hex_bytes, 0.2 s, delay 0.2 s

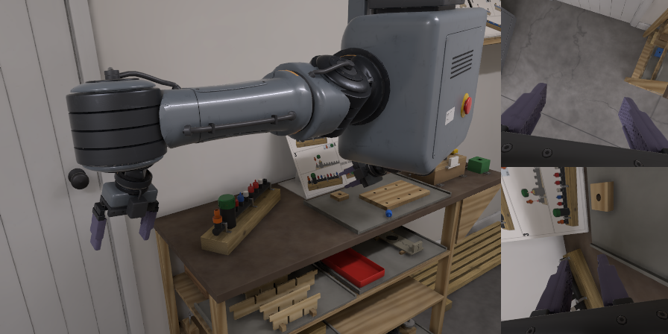R 301 556 1307, -52 56 65, 36 83 -42, 34. L -285 423 746, -33 94 8, 73 21 65, 94. Base. Camera 692, -2 36 93, 100 5 0

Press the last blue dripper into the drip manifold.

8CB8677897DB8E7B2CA21800800800800800800000800800800
